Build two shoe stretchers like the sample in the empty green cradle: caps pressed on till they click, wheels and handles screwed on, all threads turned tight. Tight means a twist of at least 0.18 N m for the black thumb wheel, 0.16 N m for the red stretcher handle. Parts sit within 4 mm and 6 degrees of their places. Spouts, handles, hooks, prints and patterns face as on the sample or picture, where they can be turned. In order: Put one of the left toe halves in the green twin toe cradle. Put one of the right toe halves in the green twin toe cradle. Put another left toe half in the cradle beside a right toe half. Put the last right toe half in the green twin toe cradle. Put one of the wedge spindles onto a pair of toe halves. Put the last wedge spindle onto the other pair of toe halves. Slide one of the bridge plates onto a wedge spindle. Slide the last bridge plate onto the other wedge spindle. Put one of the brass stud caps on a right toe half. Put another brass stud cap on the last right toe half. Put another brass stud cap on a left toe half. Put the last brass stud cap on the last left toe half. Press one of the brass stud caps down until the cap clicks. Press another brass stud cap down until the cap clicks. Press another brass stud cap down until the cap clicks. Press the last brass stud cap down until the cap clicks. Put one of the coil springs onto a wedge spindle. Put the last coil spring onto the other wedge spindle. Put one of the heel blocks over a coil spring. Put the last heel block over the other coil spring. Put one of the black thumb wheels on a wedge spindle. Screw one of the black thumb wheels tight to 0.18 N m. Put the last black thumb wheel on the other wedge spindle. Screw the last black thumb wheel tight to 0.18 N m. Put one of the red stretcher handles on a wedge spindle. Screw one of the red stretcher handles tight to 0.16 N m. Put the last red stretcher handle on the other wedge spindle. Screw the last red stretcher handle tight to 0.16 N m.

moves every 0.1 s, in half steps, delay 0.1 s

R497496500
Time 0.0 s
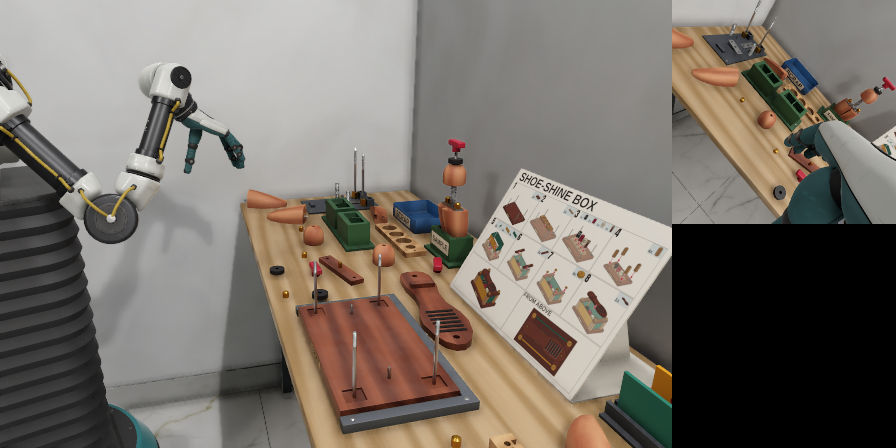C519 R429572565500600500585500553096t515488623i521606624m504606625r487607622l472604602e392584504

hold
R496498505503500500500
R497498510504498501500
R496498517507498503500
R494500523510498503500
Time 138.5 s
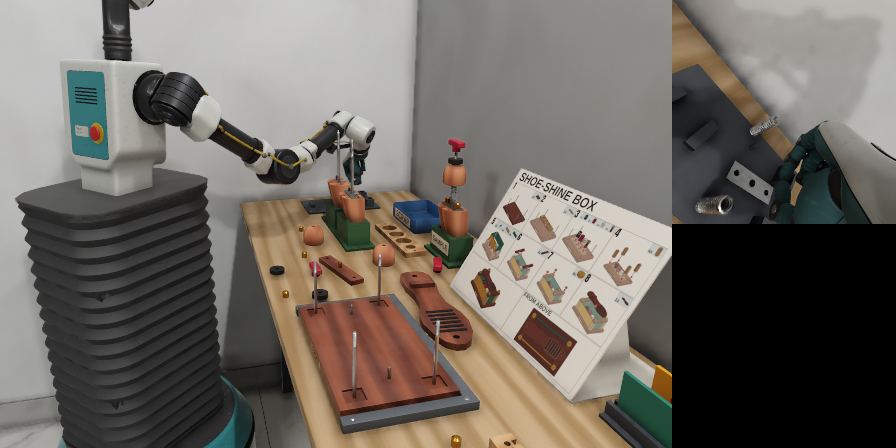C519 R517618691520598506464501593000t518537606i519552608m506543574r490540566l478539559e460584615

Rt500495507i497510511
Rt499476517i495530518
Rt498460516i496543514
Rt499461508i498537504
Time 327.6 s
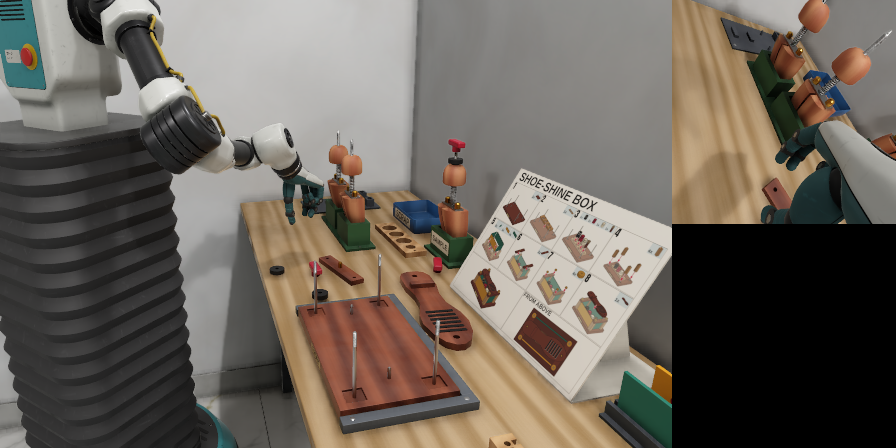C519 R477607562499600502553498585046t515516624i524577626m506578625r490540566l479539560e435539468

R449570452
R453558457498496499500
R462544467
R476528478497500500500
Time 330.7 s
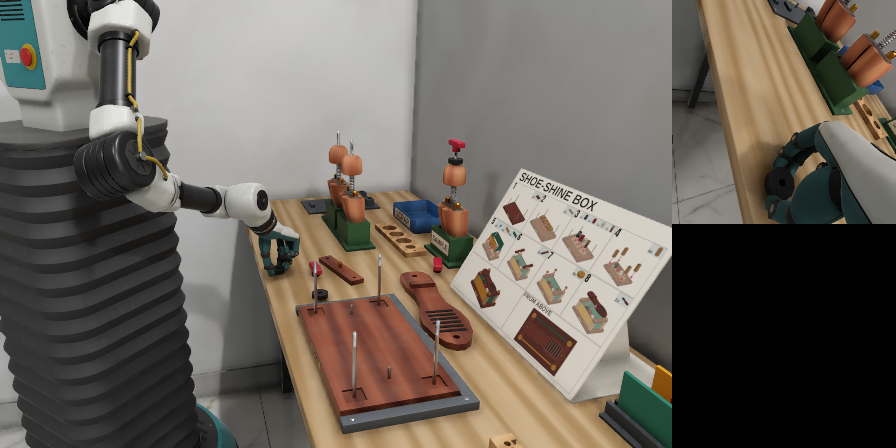C519 R466631551501600500551499586027t515527624i524568625m506569625r491540563l479539557e412550470

R499478502m500490496l500500498
R499466502r500500497l500500498
R499456502i498490498m500490497r499500497l500500498
R500460503
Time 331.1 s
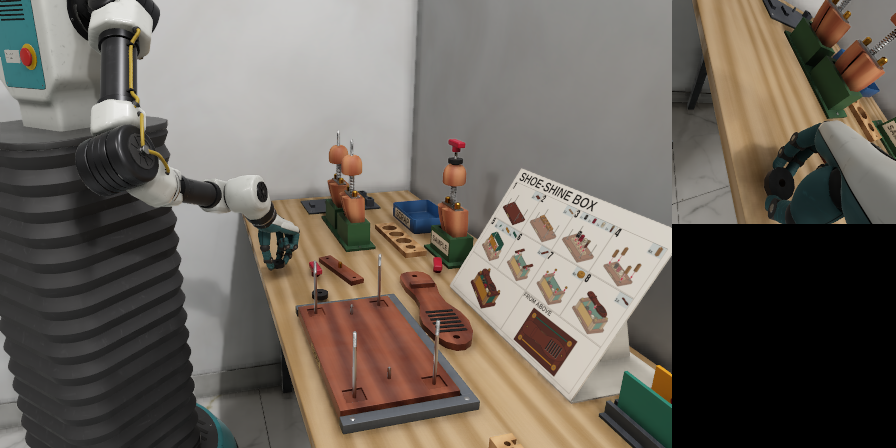C519 R466625551501600500551499586026t515527624i524567625m506569625r490540560l479539554e415546467

R499472502r500501498l500501498
R499486504
hold
Rr499501499l500501499
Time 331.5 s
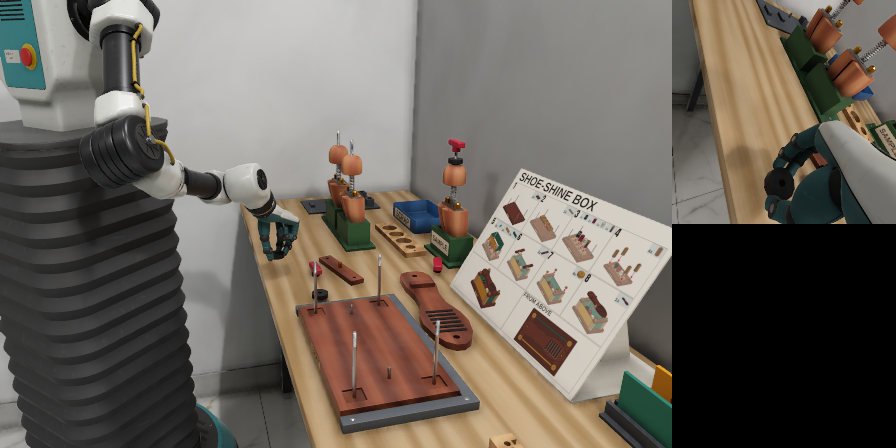C519 R466621551501600500551499586026t515527624i523568625m506569625r491541558l479540552e418543465

R499498502
R500496503
R502490510t501520494r500501499
R507484521501498498500
R511470537501494498500
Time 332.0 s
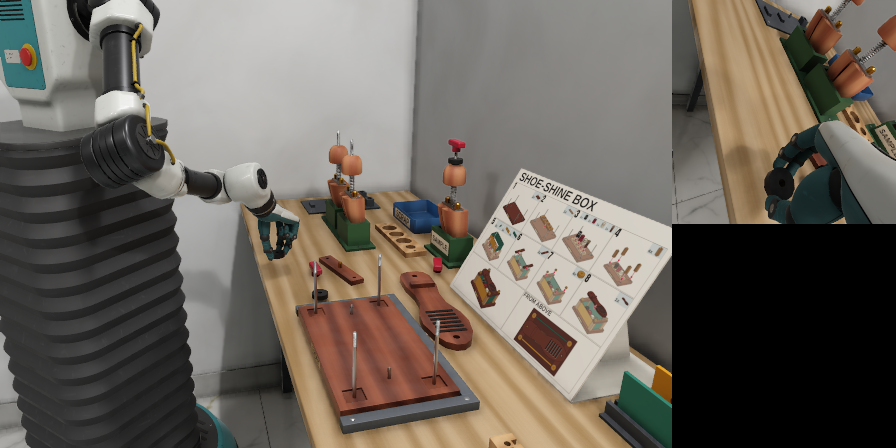C519 R466620552501600500551499586026t515527624i523568625m506569625r490542557l478541551e419544465

R519458553501492496500
R525446571502490494500
R527438581504486495500
R531434583502482497500
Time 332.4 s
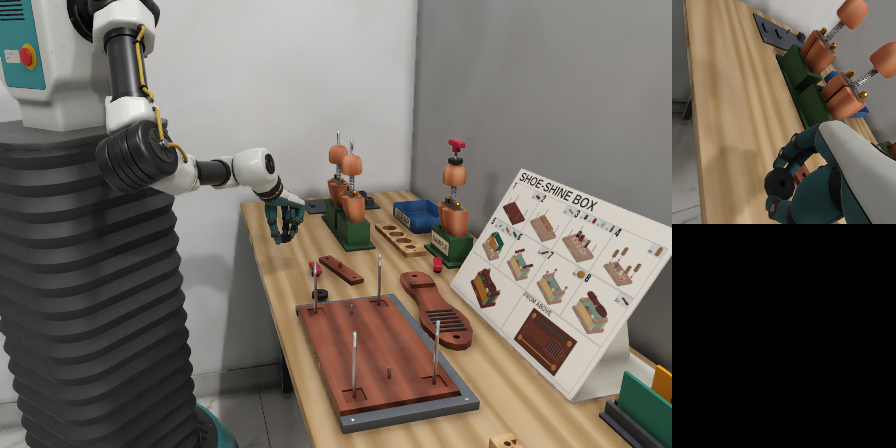C519 R471611564504600502545496589026t515527624i523568625m506569625r490542556l478541551e425548472

R534434586504478498500
R538434587503472500500
R538438584502468504500
R542436585502460507500
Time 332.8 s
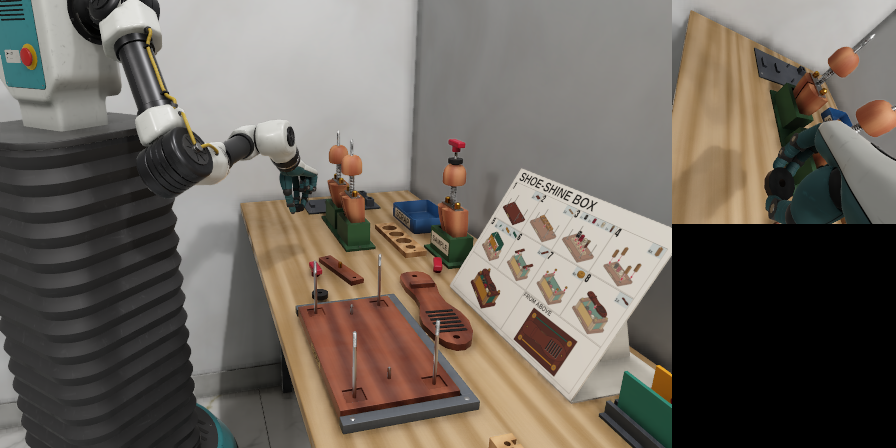C519 R477599580505600505531494595026t515527624i523568625m506569625r490542556l478541551e435551482

R545436582501456508500
R544432579498452509500
R541430577498450509500
R538428577498448509500
